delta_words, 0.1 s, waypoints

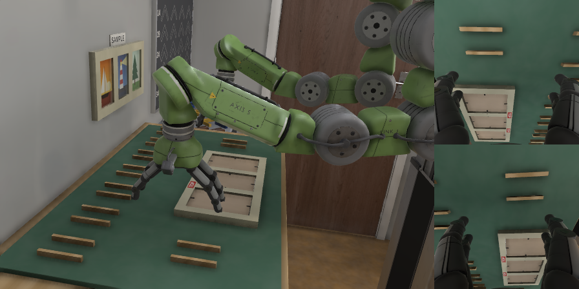R 40 389 1236, -3 99 -14, 98 0 -18, 126, tips 18 -74 147, 18 74 147, -18 74 147, -18 -74 147. L -53 388 705, 2 99 13, -99 0 17, 126, tips 18 87 138, 18 -87 139, -18 -87 138, -18 87 139. Base. Camera 489, 2 35 94, 100 -7 0

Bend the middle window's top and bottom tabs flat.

R away 2 tipaway 1t500500500i500500500m500501500r500499500 L near 1 tipaway 0t500500501i500500500m500500500r500500500 B501500500
